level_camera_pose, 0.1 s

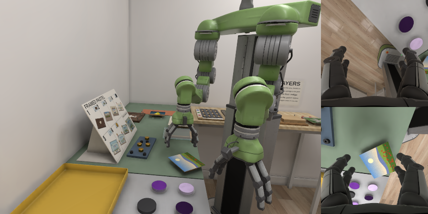R 107 377 817, 0 100 1, 100 0 10, 109, tips 18 -64 148, 18 61 149, -18 61 149, -18 -61 149. L 225 339 467, 0 100 0, -60 0 80, 126, tips 18 74 147, 18 -74 147, -18 -74 147, -18 74 147. Base. Camera 478, 1 26 97, 100 -4 0
R527594454500600501600500510109t500500500i500500500m500500500r500500500 L556585367500600500440500580126t500500500i500500500m500500500r500500500 B500500500

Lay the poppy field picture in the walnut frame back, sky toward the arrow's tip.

R531598448500600500593500538124t500495498i500509497m500509497r500491497
